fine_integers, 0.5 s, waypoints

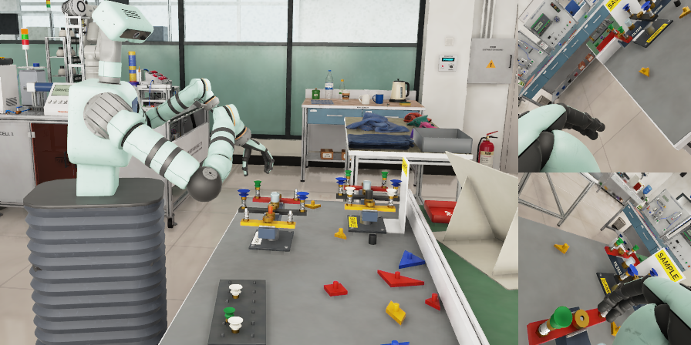R 468 -43 996, 6 0 -100, 95 30 5, 57, tips 13 2 104, 20 73 105, 5 72 105. L 400 413 1038, 0 0 -100, -98 17 0, 81, tips 13 10 103, 18 -89 104, 3 -90 105. Base. Camera 252 -1683 1382, 13 96 -23, 99 -13 1
46758,-4325,99631,18270,25008,515,5743,1294,209,10403,2011,7262,10507,491,7161,10521,40049,41294,103780,20196,-24057,33,8060,1271,1031,10332,1784,-8903,10426,344,-8952,10525,0,0,0

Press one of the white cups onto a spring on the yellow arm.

42582,-22418,97319,15202,27139,298,5915,1292,285,10423,2057,7518,10497,507,7456,10469,40031,41195,103798,20206,-24066,6,8060,1271,1031,10332,1784,-8903,10426,344,-8952,10525,-11,-5,0
